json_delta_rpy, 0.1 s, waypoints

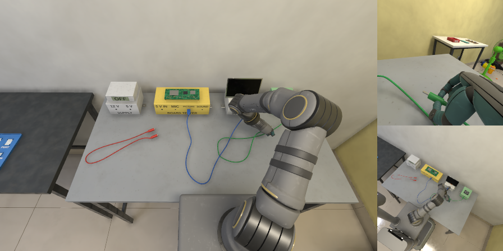R 460 -187 51, 32 -44 -84, -82 -57 -1, 2, tips 15 28 90, 15 48 91, 5 37 53. Base. Head 0 54. Camera 13 158 708, 59 0 -81, 0 -100 0

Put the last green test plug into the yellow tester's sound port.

{"arm": {"position": {"x": 23.8, "y": 94.2, "z": 9.5}, "rotation": {"roll": 0.1, "pitch": 0.1, "yaw": 15.3}, "grip": 0.00, "thumb": {"thumb_x": 0.8, "thumb_y": 4.6, "thumb_z": -1.8}, "index": {"index_x": 0.8, "index_y": -4.7, "index_z": -2.6}, "middle": {"middle_x": 0.0, "middle_y": -0.5, "middle_z": 0.6}}, "base": {"forward": 0.0, "left": 0.1, "turn_left": 0.0}, "head": {"pan": 0.0, "tilt": -0.4}}
